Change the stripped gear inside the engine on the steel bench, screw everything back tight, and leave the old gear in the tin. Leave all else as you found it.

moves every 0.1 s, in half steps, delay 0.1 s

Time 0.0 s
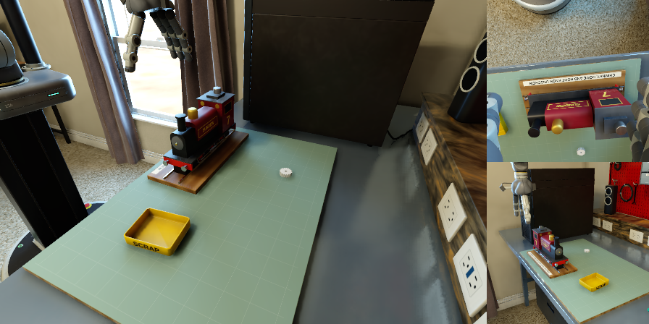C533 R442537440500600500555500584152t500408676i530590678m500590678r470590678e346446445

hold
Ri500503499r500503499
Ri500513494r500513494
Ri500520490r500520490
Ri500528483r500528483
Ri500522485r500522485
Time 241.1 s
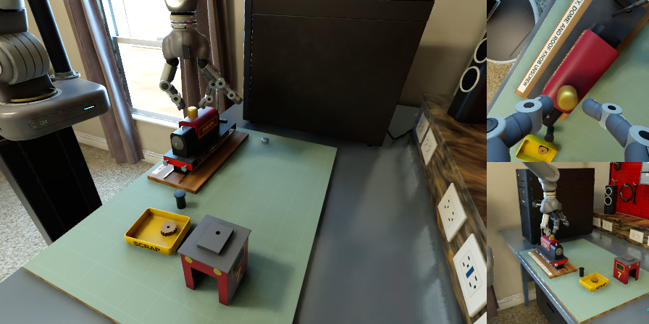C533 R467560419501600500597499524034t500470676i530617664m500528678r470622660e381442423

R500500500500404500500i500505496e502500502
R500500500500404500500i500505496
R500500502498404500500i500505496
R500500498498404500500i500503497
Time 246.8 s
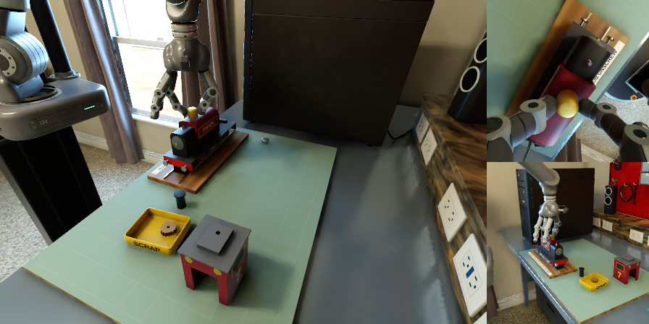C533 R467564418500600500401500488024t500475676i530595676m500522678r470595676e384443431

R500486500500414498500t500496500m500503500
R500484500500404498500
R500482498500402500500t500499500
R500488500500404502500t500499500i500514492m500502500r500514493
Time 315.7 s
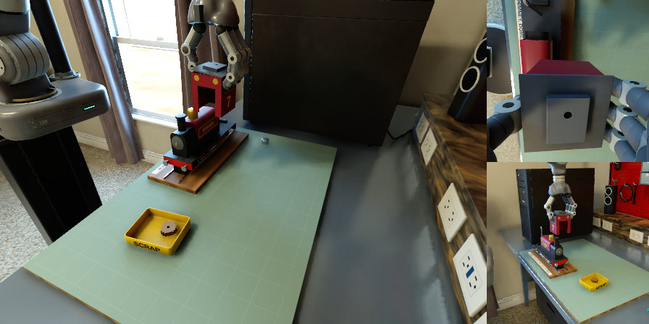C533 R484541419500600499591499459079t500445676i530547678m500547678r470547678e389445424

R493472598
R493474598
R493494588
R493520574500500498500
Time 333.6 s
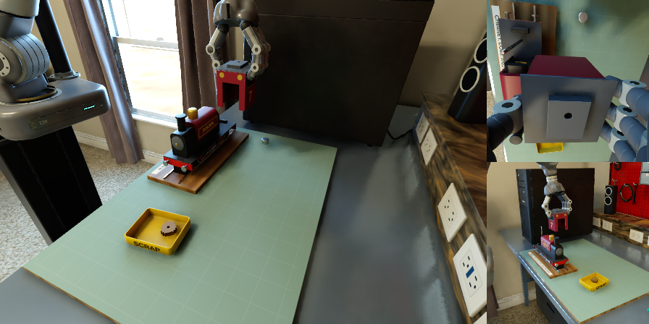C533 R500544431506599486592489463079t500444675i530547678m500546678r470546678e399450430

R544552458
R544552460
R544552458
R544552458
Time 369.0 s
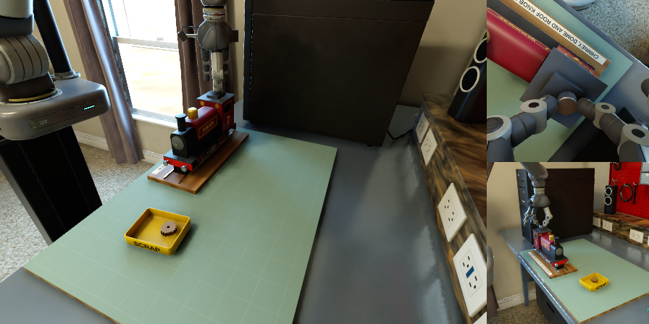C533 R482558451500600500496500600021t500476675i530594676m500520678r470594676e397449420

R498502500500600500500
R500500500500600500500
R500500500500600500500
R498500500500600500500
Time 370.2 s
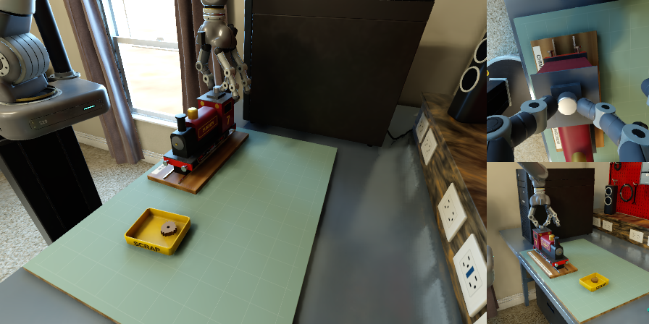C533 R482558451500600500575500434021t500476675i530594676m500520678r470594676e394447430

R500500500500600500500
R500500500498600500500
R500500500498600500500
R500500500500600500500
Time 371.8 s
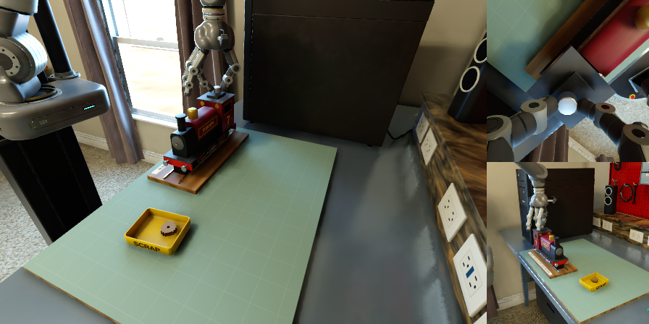C533 R481558451500600500405500470021t500476675i530594676m500520678r470594676e393447439

R500496498500462500500t500497500m500502500
R500496498500436500500t500496500m500503500
R500498500500412500500t500495500i500507497m500506500r500507497
R500498500500402500500i500517491r500516491
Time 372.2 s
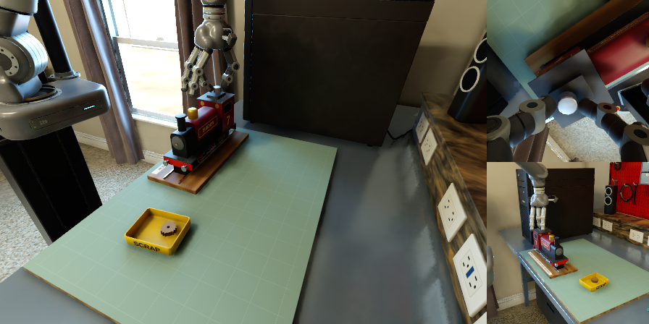C533 R482557451500600500424500435027t500473676i530594676m500524678r470594676e393447437

R500496500500400500500i500520488r500517491
R500496500500400500500i500519487r500516490
R500498500500400500500i500515489r500513491
R500500498500400500500i500510492r500512491
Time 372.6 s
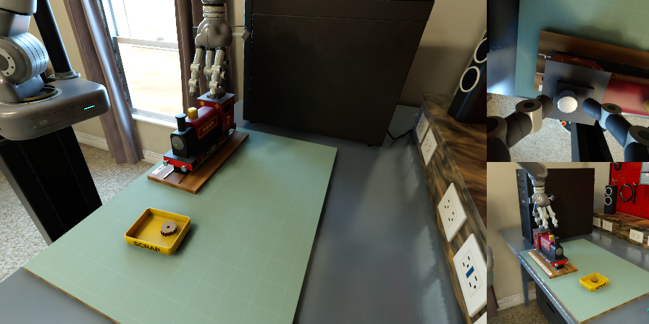C533 R482557451500600500482500402035t500470676i530614666m500528678r470612667e393447435

R500500498502402500500i500506495r500509493
R500500500502402500500
R500500500500400500500r500502498
R500500500500400500500
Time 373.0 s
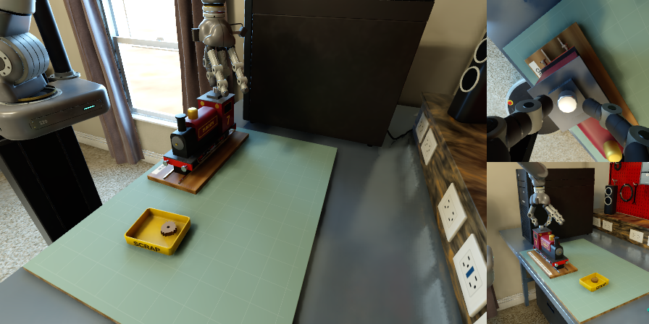C533 R482557451500600500556500417035t500470676i530624658m500528678r470624658e393447432

R500500500500400500500
R500500498500402500500
R500500500500402500500
R500500500500400500500
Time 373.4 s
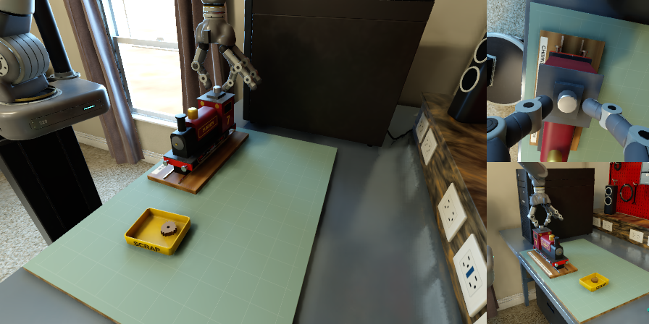C533 R482557451500600500599500489035t500470676i530624657m500528678r470625657e394447428

R500500500500400500500e506504478
R500500500500402500500
R500498498500402500500
R498500500500400502500
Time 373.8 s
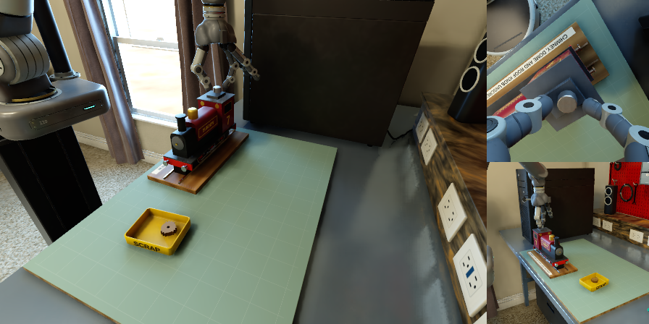C533 R482557451500600500584500554035t500470676i530624657m500528678r470625657e395448425

R498500502500402502500
R500500500500402500500
R500500500500402500500
R500500498500402500500
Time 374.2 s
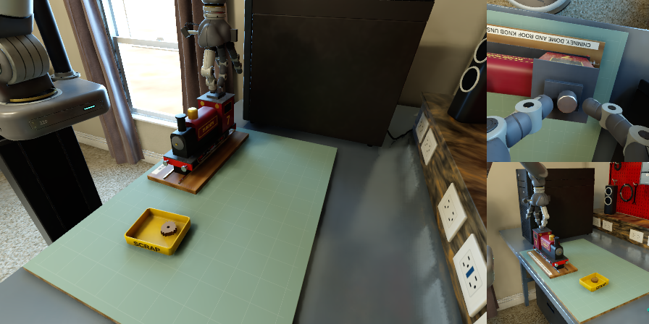C533 R482557451500600500523500597035t500470676i530624657m500528678r470625657e396448421

R500500500500400500500
R500502500500400500500
R500502500500402500500
R500504498500400500500
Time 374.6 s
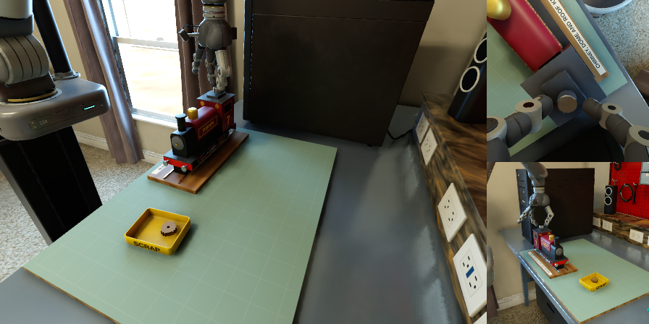C533 R482557451500600500448500585035t500470676i530624657m500528678r470625657e397449417

R498504498500398500500
R498502500500420500500
R500500500500464500500
hold
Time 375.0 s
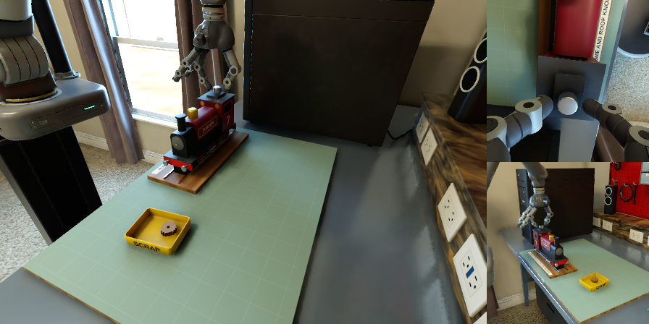C533 R481557451500600500404500527035t500470676i530624657m500528678r470625657e398451412

R500500500500500500500
hold
hold
R500500500500504500500t500505500m500495500
R500500500500506502500
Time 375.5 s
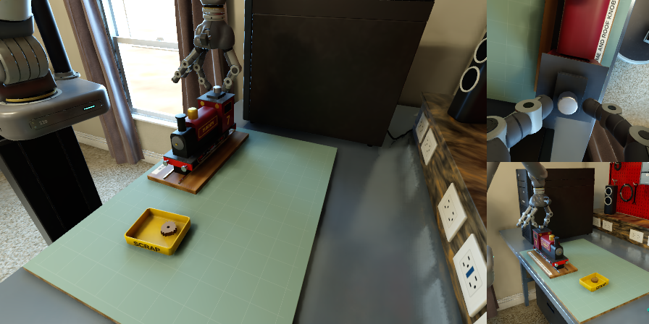C533 R482557451500600500404500526035t500470676i530624657m500528678r470625657e398451412

R500500500500506500500m500495500
R500502500500506500500t500505500m500495500
R498500500500518500500t500502500m500496499
R500500500500536500500t500510497i500496503m500485495r500496504
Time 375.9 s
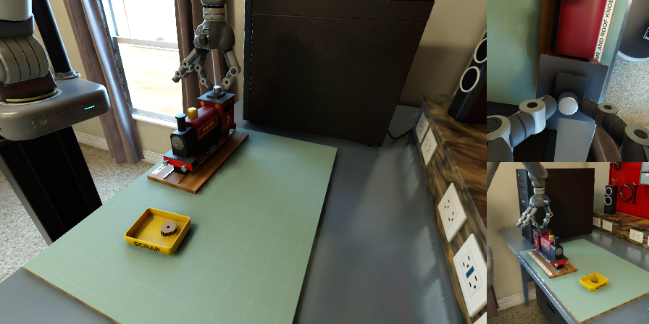C533 R482558451500600500406500533024t500475676i530624657m500522678r470625657e398451413

R500500500500564500500t500517494i500493506m500474489r500493506
R500500500500588500500t500518493i500492506m500473488r500493506
R500498500500600500500i500492506m500474489r500492506
R500498500500602500500t500516494i500492506m500476490r500492506
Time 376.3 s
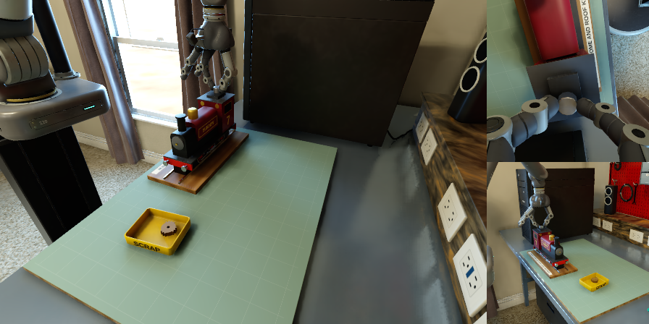C533 R482558451500600500429500571020t500477675i530618662m500520677r470619662e398450416

R500500500500602500500t500515495i500492505m500478491r500492506
R500500500500602500500t500514495i500492505m500479492r500492505
R500498500500602500500t500513495i500492505m500480492r500492505
R500500500498602500500i500492505m500481493r500492505
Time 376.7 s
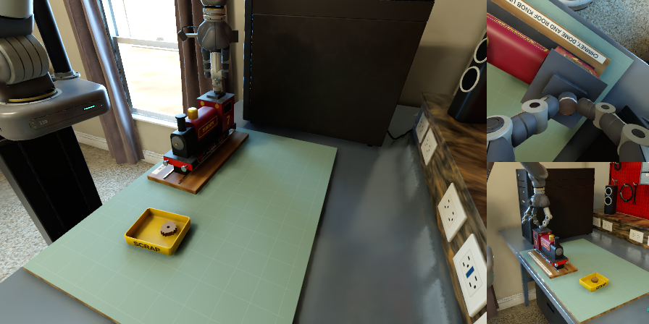C533 R482558451500600500501500600020t500477675i530609668m500520678r470610668e397449420

R500500500498602500500t500512496i500492505r500492505
R500500500500602500500i500491504
R500500500500602500500
R500500500500602500500i500495502m500482493r500499500
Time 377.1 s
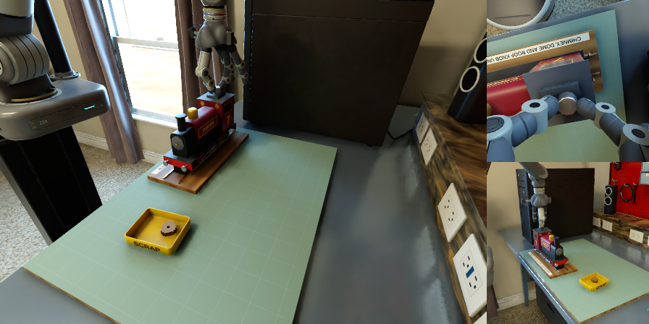C533 R482558451499600500572500569020t500477675i530599674m500520678r470601674e396448424

R500500500500602498500
R500500500500600498500t500511496m500483494r500499500
R500500500500598500500r500497501
R500500500500598500500
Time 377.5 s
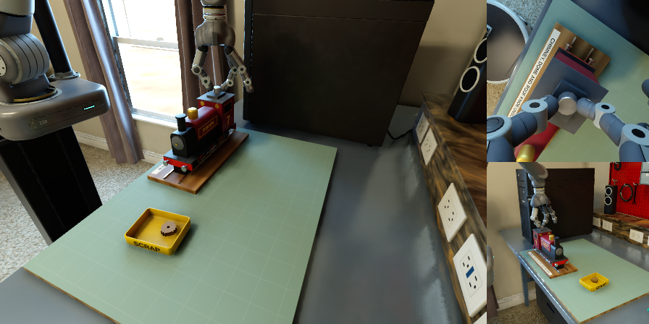C533 R482558451500600500599500489020t500477675i530595676m500520678r470599675e395448428

R500500500500598500500r500497501
R500500500500598500500
R500500500500596500500
R500500500500596500500
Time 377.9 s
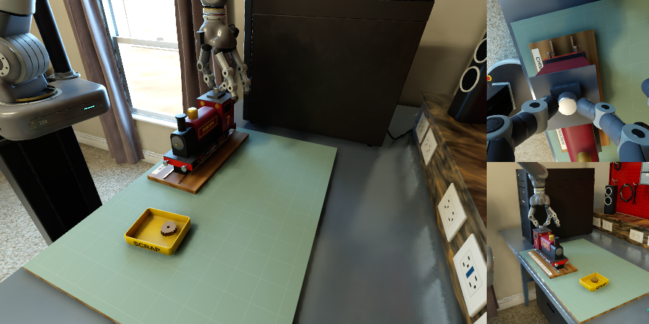C533 R482558451500600500571500430020t500477675i530594676m500520678r470595676e394447431

R498500500500598500500
R500500500500598500500
R500500500500598500500
R500500500500598500500
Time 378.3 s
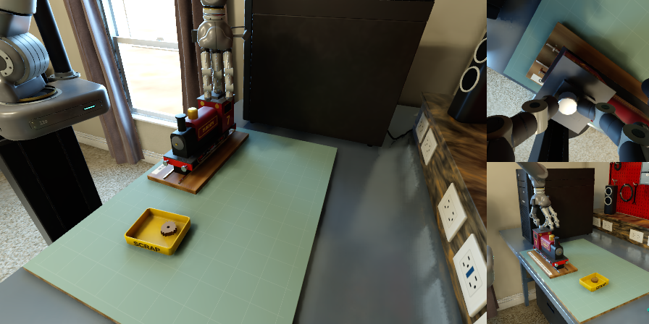C533 R482558451500600500494500400020t500477675i530594676m500520678r470595676e394447434

R498500500500598500500m500483494r500499500
R498500500500596500500
R500500500498596500500
R500500500500598500500m500484494
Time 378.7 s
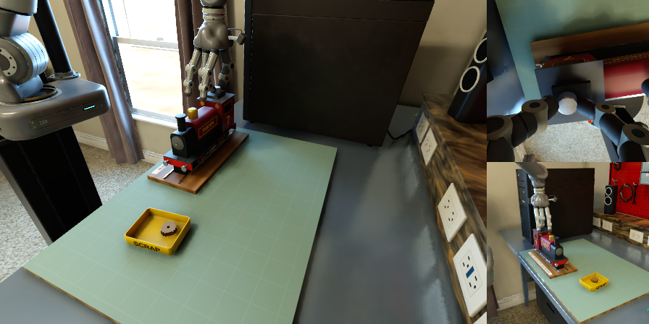C533 R482558451500600500434500425020t500477675i530594676m500520678r470594676e393447437

R500500500500596500500
R500500500500568500500
R500500500500528500500
hold
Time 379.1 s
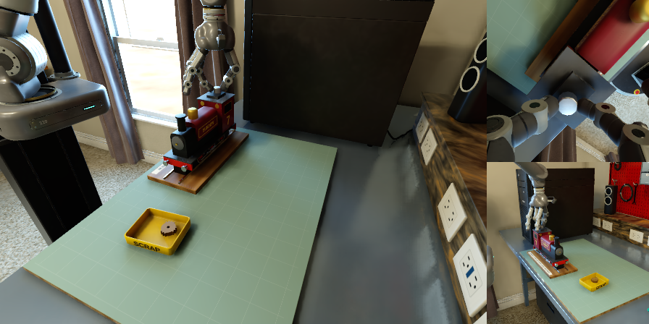C533 R482558451500600500401500484020t500477675i530594676m500520678r470594676e393447439

hold
R500500500500496500500t500507498m500489496
R500500500500492500500t500502499m500497499
R500498500500480500500t500499500m500501500
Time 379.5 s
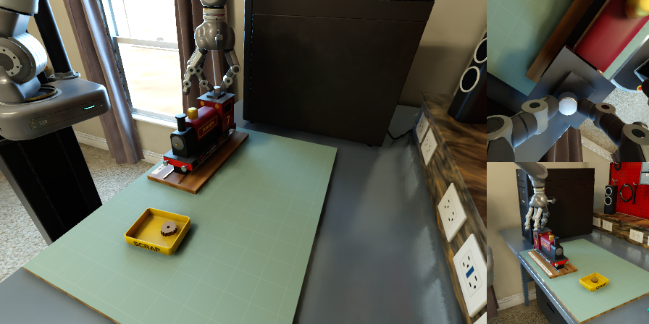C533 R482558451500600500401500483020t500477675i530594676m500520678r470594676e393447439

R500498500500462500500t500497500m500502500
R500498500500434500500t500496500m500503500
R500498498500412500500t500494500i500504498m500506500r500504498
R500498500500404500500t500496500i500515492r500517491
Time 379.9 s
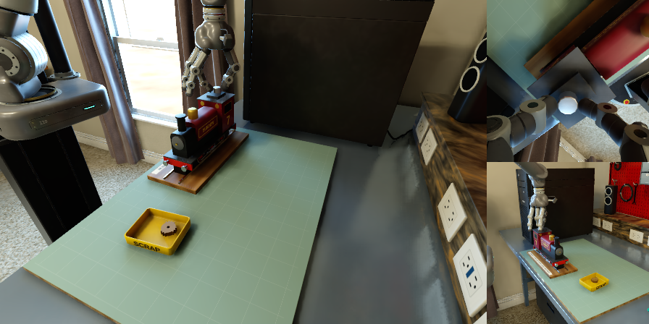C533 R482558451500600500411500454026t500474676i530594676m500523678r470594676e393447438

R498496500500404500500t500497500i500517491r500520489
R500496500500402500500i500521487r500517490
R500498498500402500500i500517488r500515489
R500500500502402500500i500512491r500511492
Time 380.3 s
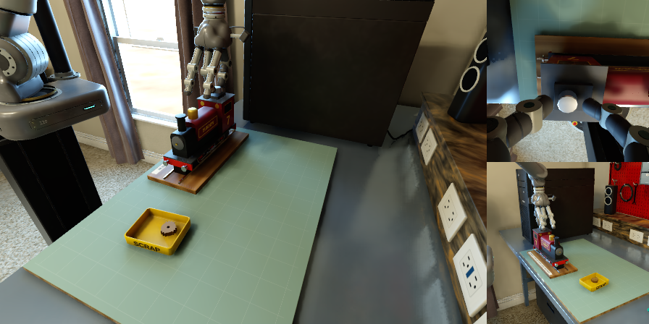C533 R482557451500600500476500403035t500470676i530615665m500528678r470614665e393447435

R500500500502402500500i500507495r500508494
R500500498500404500500r500504497
R500500500500404500500i500501499
R500500500500404500500
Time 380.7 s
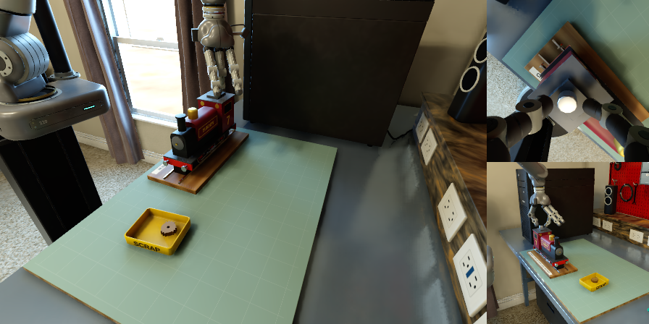C533 R482557451500600500541500409035t500470676i530624657m500528678r470624658e393447432

R500500500500402500500
R500500500500402500500i500503498
R500500498500404500500
R500500500500404500500i500502498
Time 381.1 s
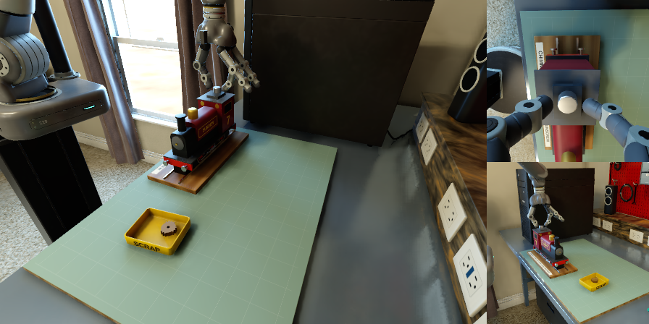C533 R482557451500600500592500462035t500470676i530623659m500528678r470625657e394447430

R500498500500402500500
R500498500500400500500
R500500500500400502500
R500502500500400502500
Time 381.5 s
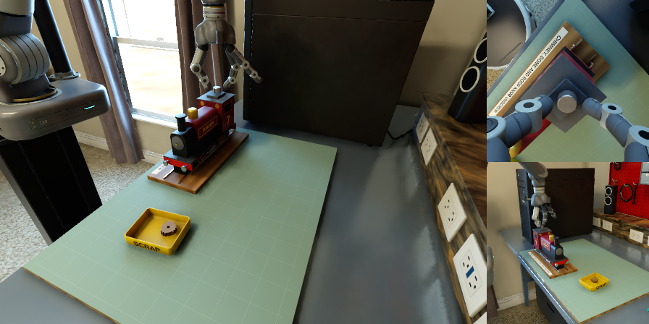C533 R482557451500600500593500537035t500470676i530625656m500528678r470625657e395447426

R500500500500398500500
R498500498500398500500
R498500500500398500500
R500500500500398500500
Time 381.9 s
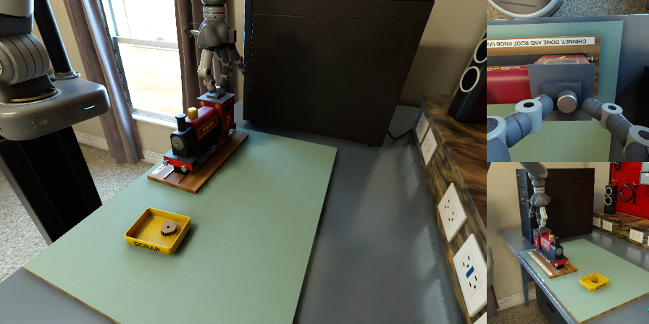C533 R482557451500600500539500592035t500470676i530625657m500528678r470625657e396448423

R500500500500398500500
R498500498500400500500
R498502500500400500500e508508474
R500504500500398500500
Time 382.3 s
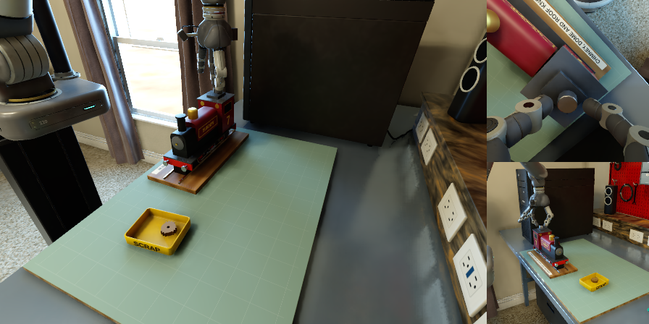C533 R481557451500600500462500593035t500470676i530625657m500528678r470625657e396449419

R502504498500398500500
R500502500500400502500
R500500500500430502500
R500500500500472500500
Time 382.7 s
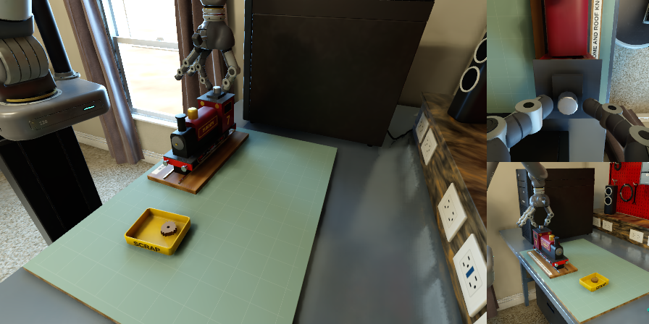C533 R481558451500600500408500538035t500470676i530625657m500528678r470625657e398451413

hold
hold
R500500500500504500500t500501500m500498500
R500502498500506500500t500505500m500495500
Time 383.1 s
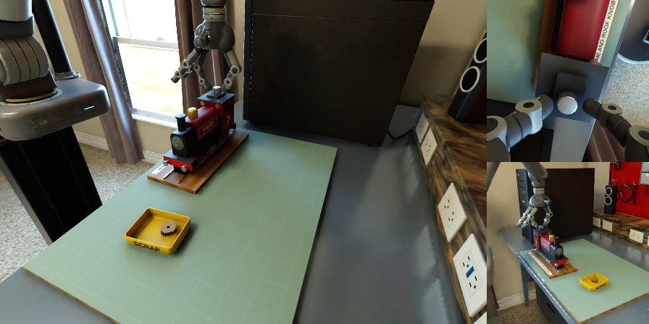C533 R482558451500600500404500526035t500470676i530625657m500528678r470625657e399451413

R500502500500506500500m500495500
R498500500500508500500m500495500
R500500500500518500500t500504500m500495500
R500500500500534500500i500499501m500495499
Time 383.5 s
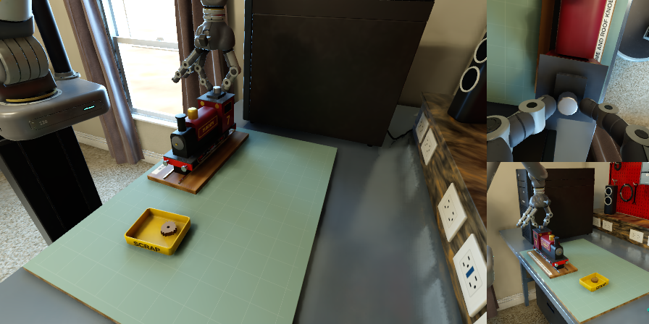C533 R482558451500600500405500531026t500474676i530625657m500524678r470625657e399451413

R500500500500564500500t500510497i500495504m500484494r500497502
R500500500500590500500t500518493i500493506m500472487r500494505
R500498500500600500500t500518492i500493506m500472487r500492506
R500498500500602498500t500518493i500492506m500474489r500492506
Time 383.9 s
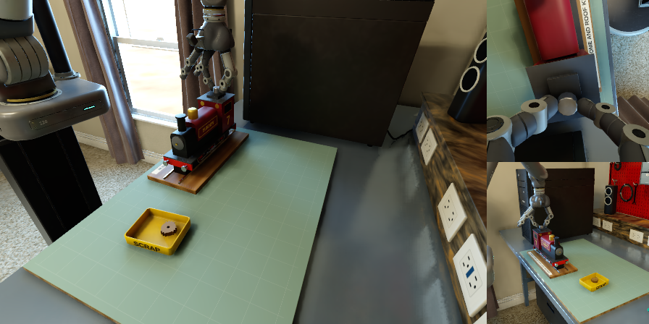C533 R481558451499600500437500577020t500477675i530620661m500520677r470620660e398450417

R500498500500602498500t500517494i500492506m500475490r500492506
R500498500500602500500t500516494i500492506m500476490r500492505
R500498500500602500500i500492505r500492505
R500498500500602500500t500515495i500492505m500477491r500492505
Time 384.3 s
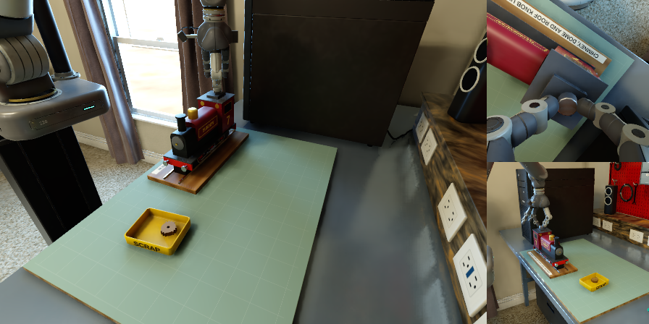C533 R482558451500600500501500600020t500477675i530612667m500520677r470612667e397449420

R500498500500602500500t500514495i500492505m500478491r500492505
R500498500500602500500i500492505r500492505
R500498500500602500500m500479492r500491504
R500498500500602500500t500514495r500493503
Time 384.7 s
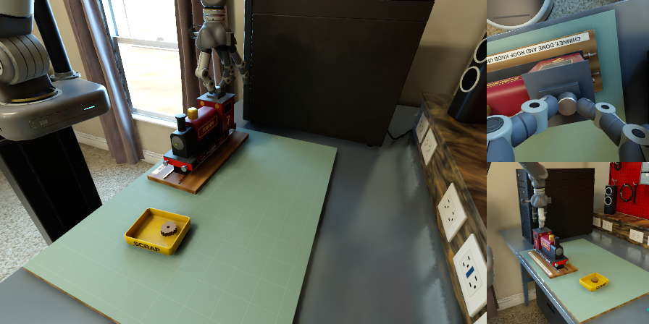C533 R482558451500600500572500569020t500477675i530603673m500520677r470602673e396448424

R500498500500602500500i500499500m500480492r500495502
R500500500500600500500t500513495
R500500500500598500500
R500498500500598500500i500497501
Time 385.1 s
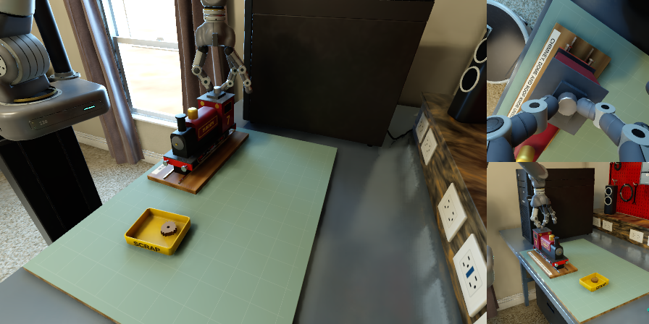C533 R482558451500600500600500498020t500477675i530599675m500520678r470596676e395448428

R500498500500598500500
R498500500500598500500
R498500500500596500500i500497501m500481492
R500498500500596500500
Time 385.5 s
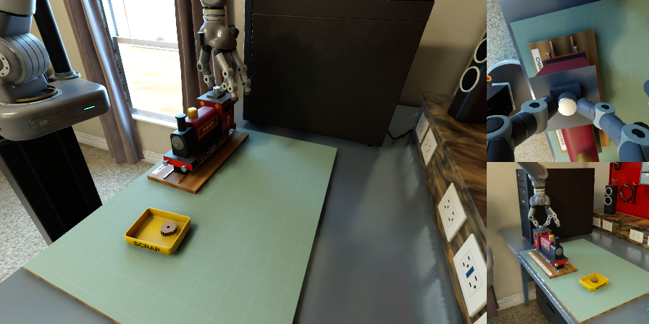C533 R482558451500600500564500423020t500477675i530596676m500520678r470595676e394447432

R500498500500598500500
R498500500500598500500
R498500500500598500500
R500498500500598500500m500479492
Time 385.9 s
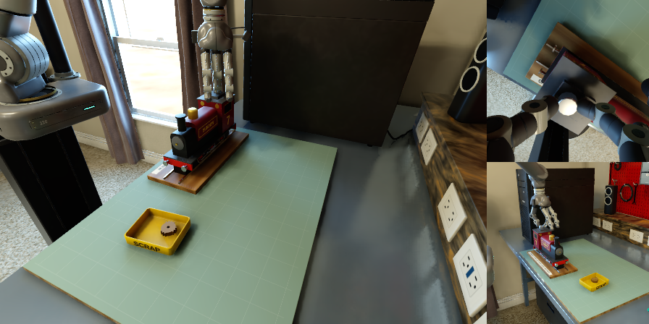C533 R482558451500600500503500400020t500477675i530594676m500520678r470595676e394447434

R500498500500596500500
R498500500500596500500
R498500500500598500500
R500498500500598500500
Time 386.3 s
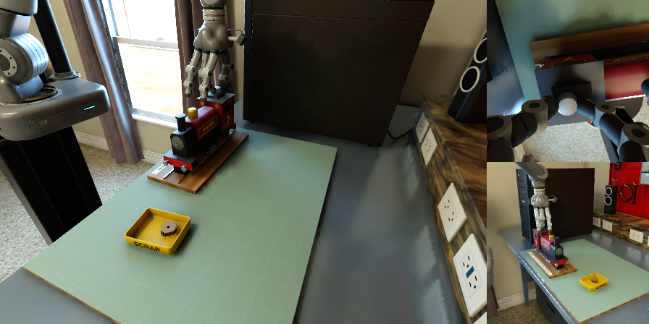C533 R482558451500600500434500425020t500477675i530594676m500520678r470595676e393447437

R500498500500596500500
R500500500500568500500
R500500500500528500500
hold
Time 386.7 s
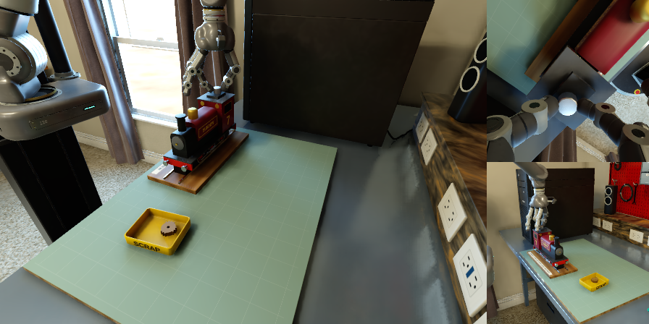C533 R482559451500600500402500482020t500477675i530594676m500520678r470595676e393447439

hold
R500498500500496500500t500508497m500487495
R500498500500492500500t500502499m500497499
R500498500500480500500t500499500m500501500
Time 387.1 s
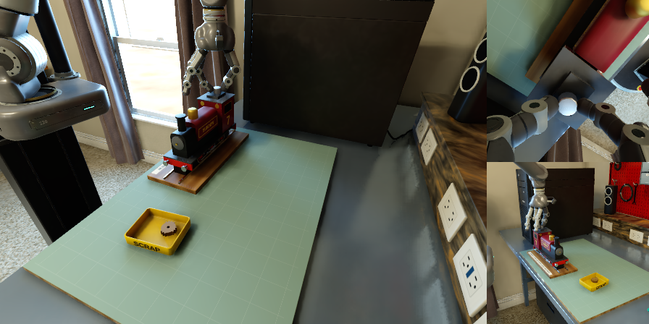C533 R482558451500600500401500483020t500477675i530594676m500520678r470595676e393447440

R500496500500462500500t500498500m500502500
R500498500500434500500t500496500m500503500
R498498498500412500500t500495500i500504498m500505500r500504498
R498498498500404500500t500495500i500515492m500505500r500515492
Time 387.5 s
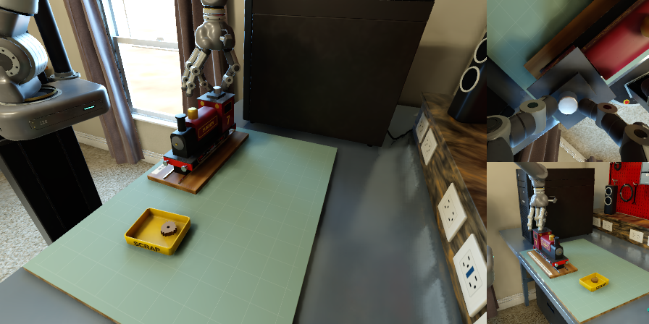C533 R482558451500600500411500454025t500475675i530594676m500523678r470595676e393447438

R500496500500402500500i500517491r500517491
R500496500502402500500i500516490r500516490
R500498500502404500500i500515490r500515490
R500500500500404500500i500512491r500512490
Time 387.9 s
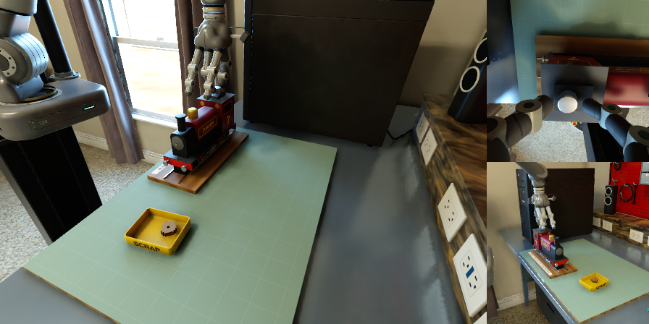C533 R482557451500600500476500403035t500470675i530612666m500528678r470613666e393447434

R500500500500402500500i500510493r500509493
R500500500500402500500
R500500498500404500500i500503497r500505496
R500500498500404500500r500502498
